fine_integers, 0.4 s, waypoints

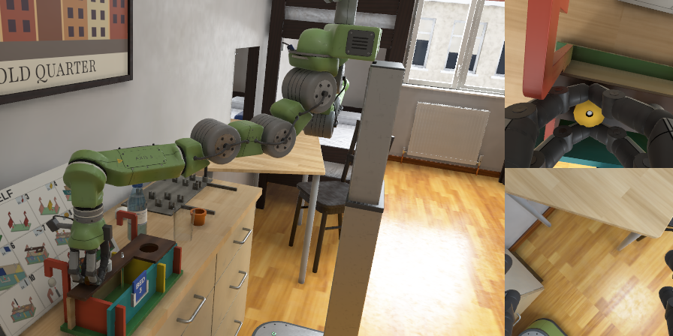R 161 -720 226, 34 -28 -90, -71 -71 -5, 126, tips 18 -74 147, 18 74 147, -18 74 147, -18 -74 147. L 445 668 113, 1 -1 -100, 19 -98 1, 0, tips 19 5 145, 18 -6 146, -18 -4 146, -18 6 146. Base. Camera -92 1393 686, 24 -92 -32, -96 -28 9
16065,-72047,22585,27097,-11403,6584,12610,1842,-7386,14666,1842,7367,14672,-1842,7367,14672,-1842,-7368,14672,44457,66761,11260,31167,2978,84,0,1883,491,14496,1842,-600,14556,-1842,-403,14573,-1842,650,14616,0,0,0

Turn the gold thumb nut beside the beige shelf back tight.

16070,-72060,22572,27100,-11405,6580,12610,1842,-7381,14669,1842,7362,14675,-1842,7362,14675,-1842,-7362,14675,44448,66769,11371,31215,2384,22,28,1799,771,14513,1842,-563,14416,-1842,-462,14445,-1842,488,14398,0,-15,-1
